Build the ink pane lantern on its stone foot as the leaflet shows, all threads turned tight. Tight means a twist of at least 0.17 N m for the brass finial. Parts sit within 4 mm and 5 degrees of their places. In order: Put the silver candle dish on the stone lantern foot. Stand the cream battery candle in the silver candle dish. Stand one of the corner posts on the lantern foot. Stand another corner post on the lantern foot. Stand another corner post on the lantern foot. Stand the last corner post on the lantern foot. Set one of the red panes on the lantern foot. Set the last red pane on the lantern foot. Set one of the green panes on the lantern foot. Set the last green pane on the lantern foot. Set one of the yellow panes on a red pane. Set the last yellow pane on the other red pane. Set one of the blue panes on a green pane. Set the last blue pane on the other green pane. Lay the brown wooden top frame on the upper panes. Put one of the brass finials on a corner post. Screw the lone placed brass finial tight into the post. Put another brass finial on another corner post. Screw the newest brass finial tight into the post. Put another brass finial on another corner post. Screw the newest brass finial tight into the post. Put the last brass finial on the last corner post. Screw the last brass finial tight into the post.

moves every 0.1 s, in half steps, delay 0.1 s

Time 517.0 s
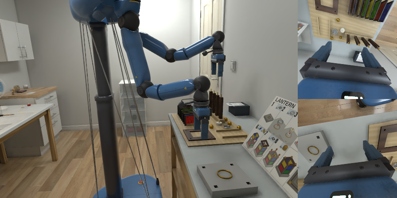C514 R556596465500600500495500600094e494549514 L607543568500600500494500600094e539509602

hold
L494514509500500494500
L486536520500500486500
L472556534501500479500
L459566547503500477500
L448564556501500479500
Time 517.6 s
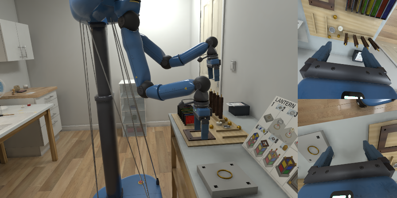C514 R556596465500600500495500600094e494549514 L602554575514599501494500600094e527526608

L440558561500500483500
L433552563500500489500
L431544561501500493500
L427538563
L423532564
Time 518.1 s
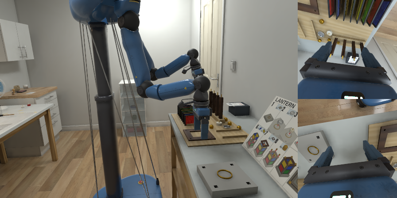C514 R556596465500600500495500600094e494549514 L583568592524597501495500600094e503545621

L420526564
L418522563500500503500
L417520564500500506500
L417518564501500507500
L417518564500498508500
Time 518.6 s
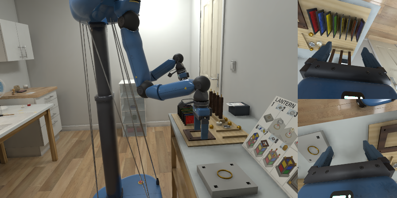C514 R556596465500600500495500600094e494549514 L560574610521598501495500600094e480552633

L417518564500500508500
L418520566501500510500
L418522566501500510500
L418524566500500511500
L420524567500500511500
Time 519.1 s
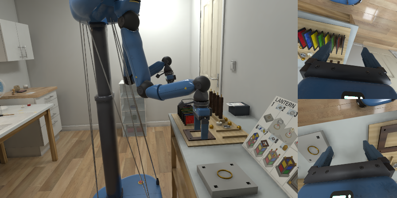C514 R556596465500600500495500600094e494549514 L537580628513599500495500600094e456551638

L423528567500500511500
L425532567501500513500
L435530560501500513500
L451526547500500511500
L472520528500500508500
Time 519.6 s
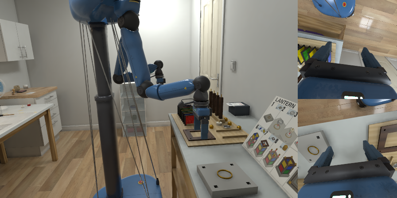C514 R556596465500600500495500600094e494549514 L518588645502600500495501600094e441547631

L492508511
hold
hold
L500500500
B498499505
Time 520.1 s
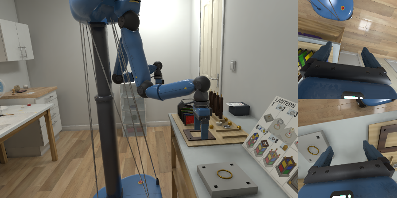C514 R556596465500600500495500600094e494549514 L517589646500600500495500600094e440547630

B495497519
B490494536
R497498500 B485491551
B482488560
B482488562
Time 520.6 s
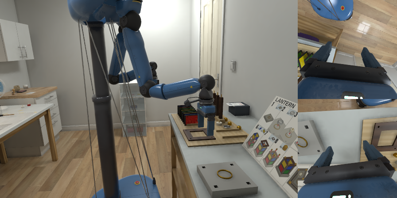C514 R567596478500600500480500598094e498549517 L501589651500600500480500598094e428547623

B483489559
B486491550
B490493536
B496497519
hold
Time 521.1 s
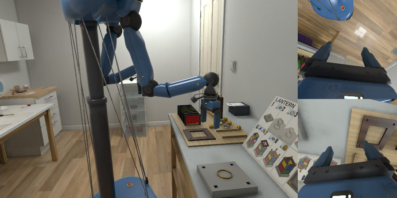C514 R575596492500600500464500593094e501549520 L482589652500600500464500593094e415547613

hold
hold
hold
hold
hold
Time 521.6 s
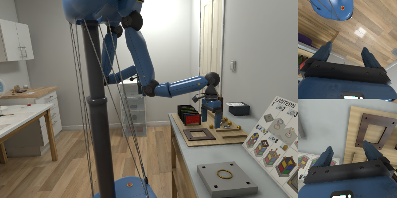C514 R576596493500600500464500593094e502549520 L483589653500600500464500593094e415547614

hold
hold
hold
R517502520500490500474
R533504541500480500500
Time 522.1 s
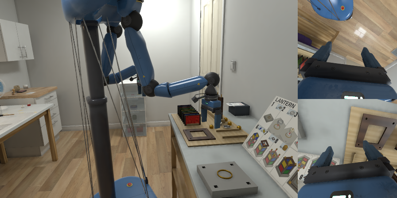C514 R577596494500600500461500592094e502549520 L483589653500600500464500593094e415547614

R547506555500472500500
R558508566500466500500
R561508572500464500500
R561508572501464499500
R561508572501462499500
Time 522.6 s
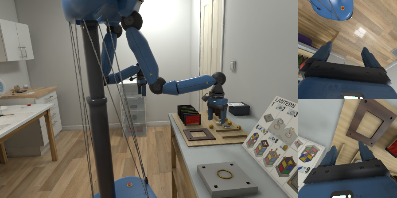C514 R593599512500600500434500575068e514546523 L483589653500600500464500593094e415547614

R560508570500462500500
R558508569500464500500
R558508569501466499500
R556506566501468499500
R551506562501468499500
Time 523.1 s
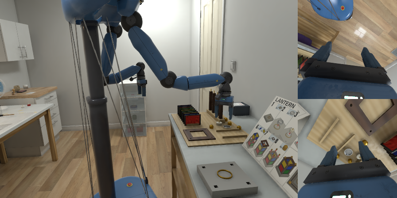C514 R609601532499600500413500549068e529538530 L483589653500600500464500593094e415547614

R546506553501472499500
R536504544500478500500
R524502530500486500500
R514500517501490499500
R507500507
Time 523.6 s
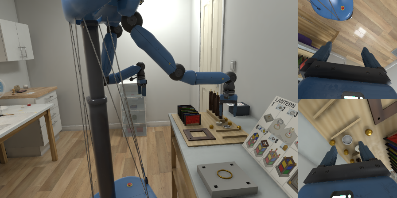C514 R618603542500600500405500531068e539530534 L483589653500600500464500593094e415547614

hold
hold
L500500500
R500510500e500510500 L500510500e500510500
R500526500e500528500 L500526500e500528500
R500540500e500540500 L500540500e500540500
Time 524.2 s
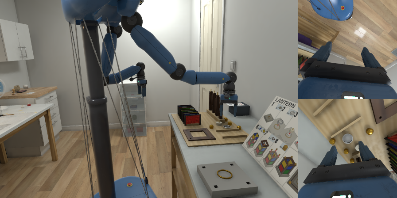C514 R618604542500600500405500531068e540532534 L483591653500600500464500593094e415550614

R500544500e500542500 L500544500e500542500
R500542500e500540500 L500542500e500540500
R500532500e499540501 L500532500e500540500
R499516499e499524501 L500516500e501524501
hold
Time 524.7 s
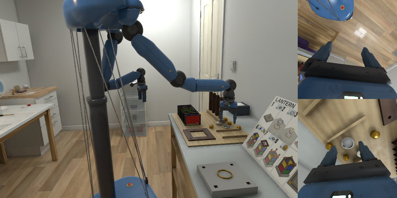C514 R618615542500600500405500531068e539543534 L483601653500600500464500593094e415560614

R500498500
hold
hold
R500516500
R499530501
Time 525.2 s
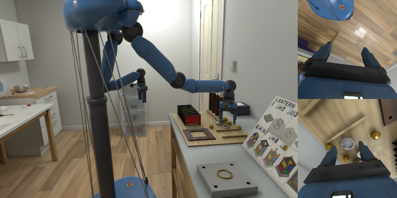C514 R618615542500600500405500531068e540542534 L483601653500600500464500593094e415560614

R497532500
R497528500
R499516501
hold
R500500500
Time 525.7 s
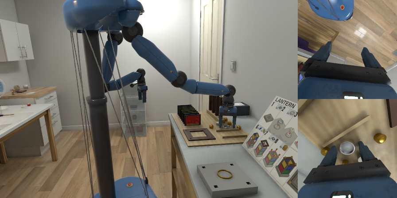C514 R618622543500600500405500531068e541541535 L483601653500600500464500593094e415560614

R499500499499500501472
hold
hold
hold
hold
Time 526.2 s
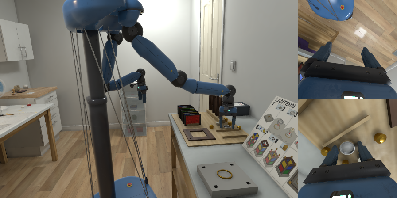C514 R618622543499600500405499531047e542540535 L483601653500600500464500593094e415560614

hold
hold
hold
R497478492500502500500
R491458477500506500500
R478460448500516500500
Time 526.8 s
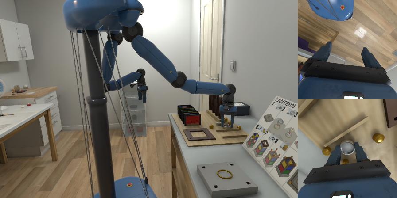C514 R617618540499600500406500533044e539543533 L483601653500600500464500593094e415560614

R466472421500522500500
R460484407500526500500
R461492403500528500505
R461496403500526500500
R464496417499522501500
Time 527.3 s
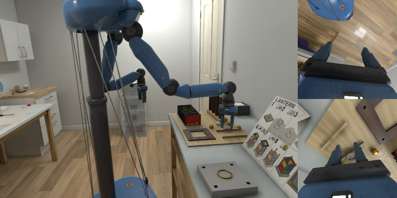C514 R607613516500600500416500554040e527552523 L483601652500600500464500593094e415560614

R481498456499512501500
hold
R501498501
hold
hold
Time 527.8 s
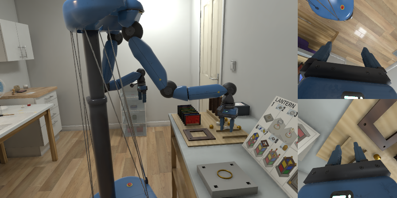C514 R604613510499600500419500559040e525552522 L483601653500600500464500593094e415560614

R507500513500492500520
R514500525500482500500
R521500538500472500500
R524502547500468500500
R527502552500466500500
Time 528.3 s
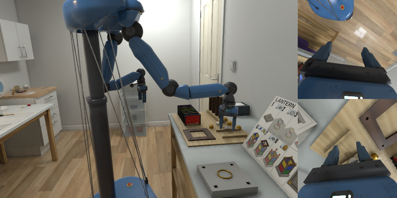C514 R609613518499600500409500542060e529550524 L483601652500600500464500593094e415560614

R526502551501466499500
R527500549501466499500
R527500549500466500500
R527500549500466500500
R524500547501468499500
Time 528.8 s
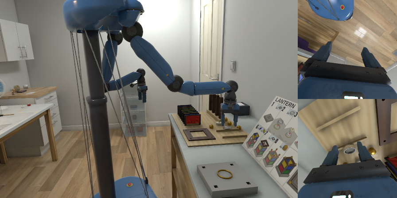C514 R616614532499600500401499510060e537545530 L483601652500600500464500593094e415560614

R521500538501474499500
R516500527500482500500
R507500516500490500500
hold
hold
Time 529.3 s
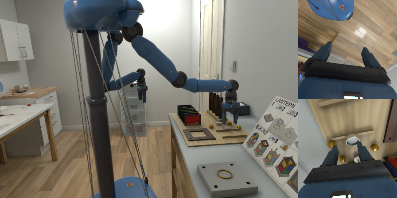C514 R620614538500600500400500495060e541541533 L483601653500600500464500593094e415560614

hold
hold
R496500499490500499500
R493502499480500497500
R489504500473500499500
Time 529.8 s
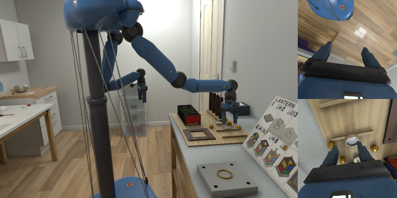C514 R619614538501600493400501495060e540542534 L483601652500600500464500593094e415560614

R484506499467500499500
R484504499465498499500
R487504499466498497500
R490504499472500497500
R491508494480500497500
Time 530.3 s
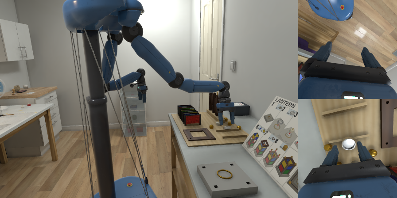C514 R615616538503593463400501494060e538543542 L483601653500600500464500593094e415560614

R497518489490500499500
R499528487
R500518492
R500506497
hold
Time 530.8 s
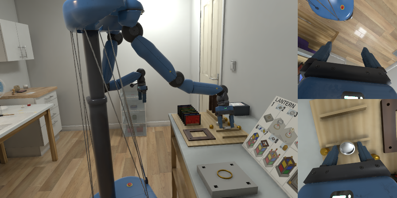C514 R615620536503591459400501494060e539542542 L483601652500600500464500593094e415560614

hold
R500500500500500500480
hold
hold
hold
hold
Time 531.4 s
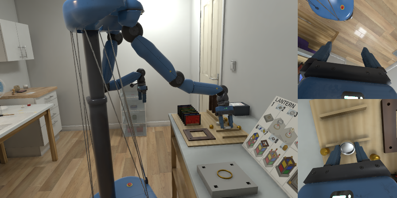C514 R615620536503591459400501494045e539542542 L483601653500600500464500593094e415560614

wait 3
R497476494
R491454483501506501500
R480456458504518501500
R468470429506528500500
R461484414508532500500
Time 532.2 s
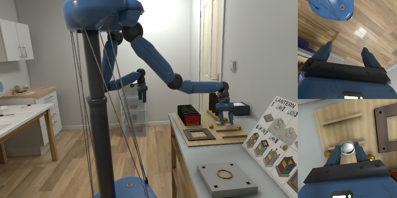C514 R612612529499592461400501503045e533547537 L483601653500600500464500593094e415560614

R460494410510534499500
R460498410508536497500
R460498410507536499500
R460496410507536499500
R461496411508536497500
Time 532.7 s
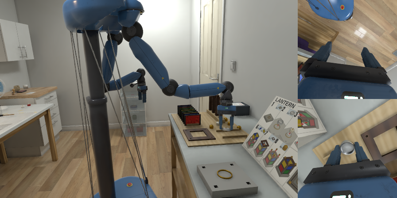C514 R601611504490595471407501536045e527552524 L483601652500600500464500593094e415560614

R461498411510534496500
R461498408507534496500
R463496410507536496500
R463496410506536494500
R463496410506534494500
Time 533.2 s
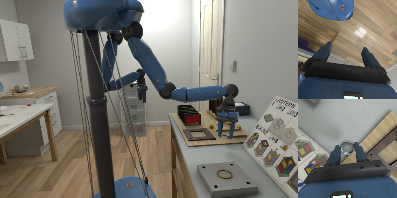C514 R590610478486598484425500566045e522553513 L483601653500600500464500593094e415560614

R464498411507534493500
R465496410506536491500
R464496408504536493500
R463496410504534493500
R464498411504534493500
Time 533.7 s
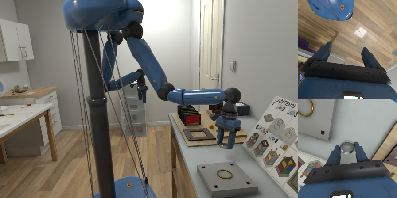C514 R580609453489599494451500587045e520551500 L483601653500600500464500593094e415560614

R464496408503536491500
R464496408501536490500
R467496414501532490500
R468498418501530493500
R475504431500526494500
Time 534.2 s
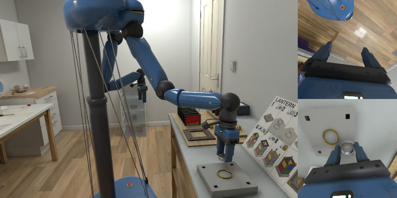C514 R570609428497600500482500598045e518545486 L483601653500600500464500593094e415560614

R481510448500520494500
R488514469499512496500
R494516486499506499500
R497510497
hold
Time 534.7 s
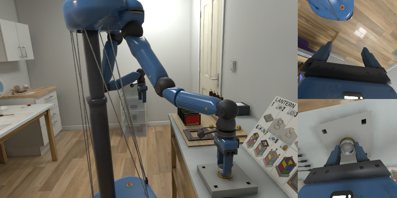C514 R567612418500600500496500600045e518541480 L483601652500600500464500593094e415560614

hold
hold
R500500500
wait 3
R501502501
R504506501
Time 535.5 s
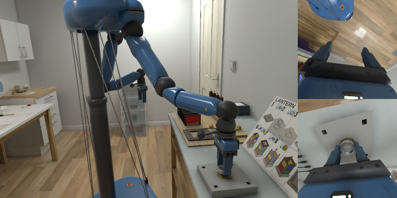C514 R567613418500600500496500600045e518541480 L483601653500600500464500593094e415560614

R504508501
R504508501501500499500
R503510500
R501510499
R500510500
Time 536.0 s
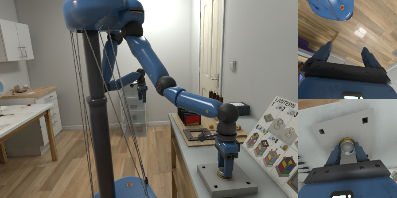C514 R568616418501600501496499600045e519540479 L483601653500600500464500593094e415560614

R500508500
hold
hold
R499502501500500500513
hold
hold
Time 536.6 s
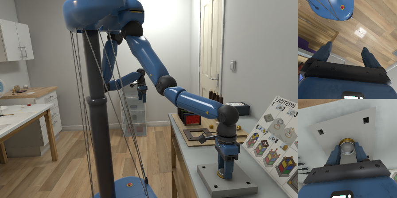C514 R568617418501600500496500600046e519540479 L483601653500600500464500593094e415560614

R500502500
hold
hold
R500498500
hold
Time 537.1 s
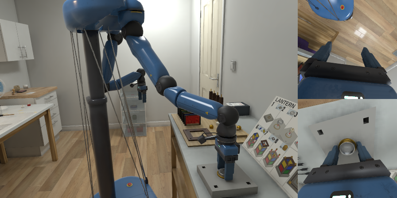C514 R568617418501600501496499600058e519540479 L483601652500600500464500593094e415560614

hold
R503476506500498500500
R507452516500494500500
R519448544500486497500
R530452572500478497500
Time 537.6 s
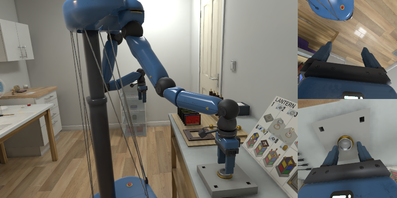C514 R570609423502600500491500600058e517544484 L483601652500600500464500593094e415560614

R536464589500474497500
R536476597501472496500
R535488602501474496500
R533496600503478497500
R532500602503480497500
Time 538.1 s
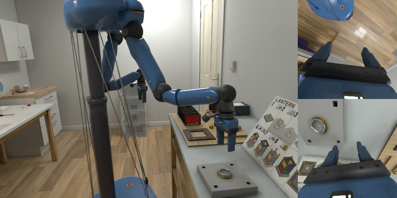C514 R579603449505600501467500594058e515552499 L483601653500600500464500593094e415560614

R532502602503480497500
R529504602501480499500
R528506600501480499500
R529508602503482497500
R529508602503482497500
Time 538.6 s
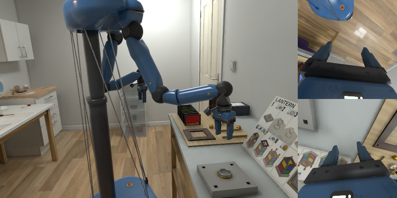C514 R588604478506600504450500587058e513557511 L483601653500600500464500593094e415560614

R528506600501482499500
R528506600501482499500
R528506600503482497500
R529506602503482497500
R529504602503480497500
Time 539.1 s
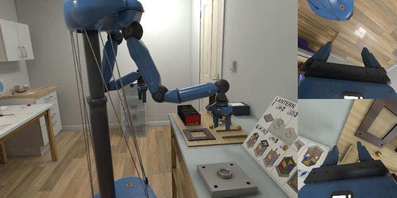C514 R596606506507600506436500577058e514558520 L483601653500600500464500593094e415560614

R530504600503480497500
R530502600501480499500
R530500600501480499500
R530500600504480499500
R530500600504480499500
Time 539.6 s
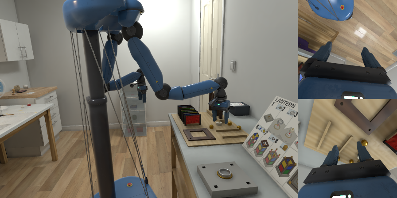C514 R604607534507599509422500562058e520556528 L483601653500600500464500593094e415560614

R529500596503480497500
R526502588503482497500
R522508572503486497500
R515516554503488500500
R509518531
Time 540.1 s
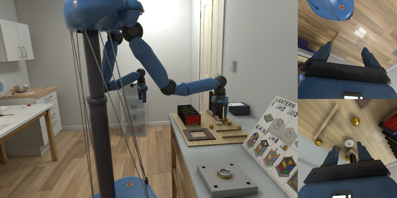C514 R610609556507599512413500549058e527551536 L483601653500600500464500593094e415560614

R504516513501498499500
R500510503
hold
hold
hold
R500500500
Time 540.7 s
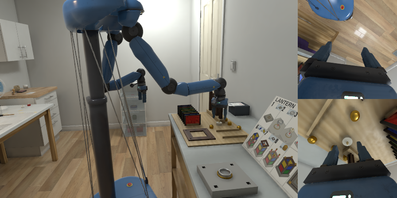C514 R611611558507599513413500549058e528551537 L483601653500600500464500593094e415560614

hold
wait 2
R499518499
R499538499499498501500
R499544499
R500536500
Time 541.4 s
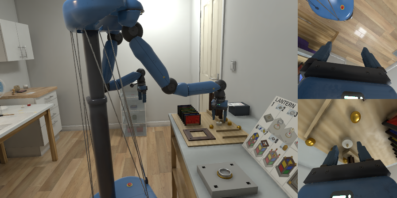C514 R611617558506599512412500548058e529550537 L483601653500600500464500593094e415560614

R499522499
hold
hold
R500498500500500500473
hold
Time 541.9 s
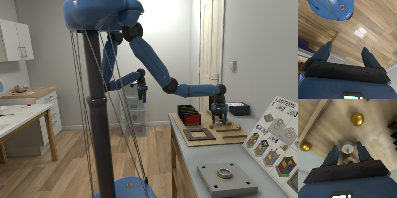C514 R611621558506599512412500548058e529550537 L483601653500600500464500593094e415560614

hold
hold
hold
hold
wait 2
R497476489500502500500
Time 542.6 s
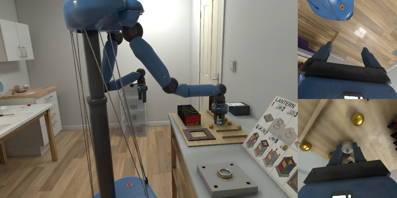C514 R611621558506599512412500548035e529550537 L483601653500600500464500593094e415560614

R491456472500506500500
R478460439500514500500
R471472410500520500500
R467484397500522500500
R467492394499522501500
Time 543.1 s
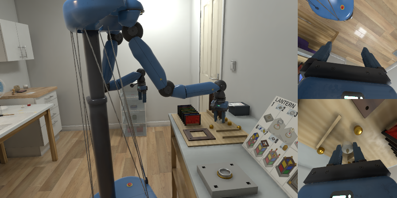C514 R606612542508599512418500558035e520555530 L483601653500600500464500593094e415560614

R465494393499522501500
R467494394500522500500
R467494394500522500500
R467494394499522501500
R465494396499522501500
